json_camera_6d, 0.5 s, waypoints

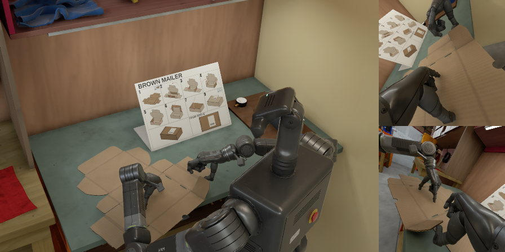R 31 200 1738, -46 82 34, -89 -41 -21, 30, tips 16 16 107, 16 78 108, 6 44 75, -10 40 66, -22 39 60. L -140 274 1699, -4 81 59, -47 50 -72, 70, tips 16 10 122, 16 -106 124, 6 -44 75, -10 -40 66, -21 -39 60. Base. Camera 2097, 3 -80 -59
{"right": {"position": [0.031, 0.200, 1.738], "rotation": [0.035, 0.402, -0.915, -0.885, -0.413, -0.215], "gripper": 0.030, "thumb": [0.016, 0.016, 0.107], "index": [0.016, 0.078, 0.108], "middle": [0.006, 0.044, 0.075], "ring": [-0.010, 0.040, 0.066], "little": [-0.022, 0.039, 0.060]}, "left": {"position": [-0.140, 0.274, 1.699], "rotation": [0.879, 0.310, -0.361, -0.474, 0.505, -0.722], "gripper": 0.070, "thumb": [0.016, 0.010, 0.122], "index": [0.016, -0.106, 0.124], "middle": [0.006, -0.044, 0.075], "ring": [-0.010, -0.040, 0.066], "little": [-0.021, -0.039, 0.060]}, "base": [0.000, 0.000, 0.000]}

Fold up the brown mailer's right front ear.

{"right": {"position": [-0.001, 0.209, 1.704], "rotation": [-0.070, 0.463, -0.883, -0.912, -0.388, -0.131], "gripper": 0.029, "thumb": [0.017, 0.016, 0.106], "index": [0.016, 0.078, 0.108], "middle": [0.006, 0.044, 0.075], "ring": [-0.010, 0.040, 0.067], "little": [-0.021, 0.040, 0.060]}, "left": {"position": [-0.140, 0.288, 1.703], "rotation": [0.880, 0.302, -0.365, -0.471, 0.469, -0.747], "gripper": 0.055, "thumb": [0.016, 0.008, 0.123], "index": [0.017, -0.091, 0.128], "middle": [0.006, -0.043, 0.075], "ring": [-0.010, -0.040, 0.066], "little": [-0.021, -0.039, 0.060]}, "base": [0.000, 0.000, 0.000]}
